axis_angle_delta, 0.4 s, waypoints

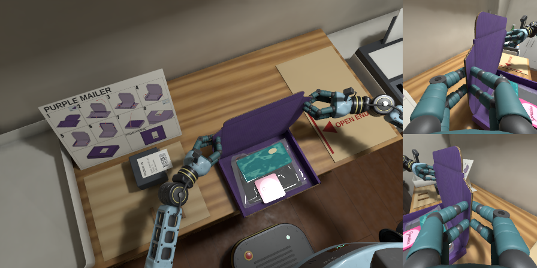R 563 -173 215, 51 83 -23, 85 -52 -2, 0, tips 19 -9 129, 19 5 130, -19 7 128, -19 -7 129. L 558 173 215, 53 -82 -22, -84 -55 2, 0, tips 19 7 130, 19 -7 131, -19 -8 131, -19 5 130. Base. Camera 292 326 1030, 35 -14 -93, -38 -92 0

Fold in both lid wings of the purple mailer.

right position: 2.2 0.2 0.3; rotation: 0.03 -0.04 -1.00 19.8; thumb: 0.0 1.4 -0.7; index: 0.0 -2.8 -1.9; middle: 0.0 -2.2 -1.3; ring: 0.0 2.3 -1.4
left position: 2.7 -0.4 -0.1; rotation: 0.02 0.00 1.00 18.7; thumb: 0.0 -1.8 -1.0; index: 0.0 3.0 -2.0; middle: 0.0 2.9 -1.9; ring: 0.0 -2.5 -1.6
base: 0.0 0.0 0.0
